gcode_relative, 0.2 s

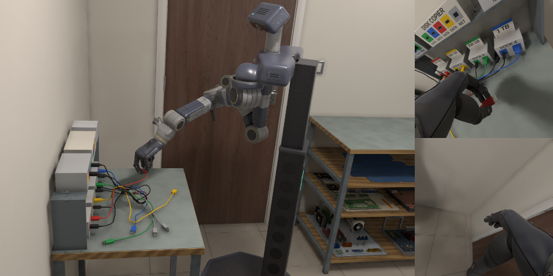R 390 -280 133, 0 0 -100, 100 0 0, 96, tips 15 -12 123, 21 106 124, 4 106 125, -13 107 122, -28 104 102. L 438 345 82, 4 -3 -100, -63 -78 0, 11, tips 15 -33 124, 24 -60 125, 7 -60 126, -10 -43 56, -22 -41 51. Base. Camera -224 1760 834, 26 -90 -36, -95 -30 8

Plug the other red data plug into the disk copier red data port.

T2 G91 G1 X0.2 Y11.2 Z24.0 A-0.1 B-0.1 C8.1 S0.3
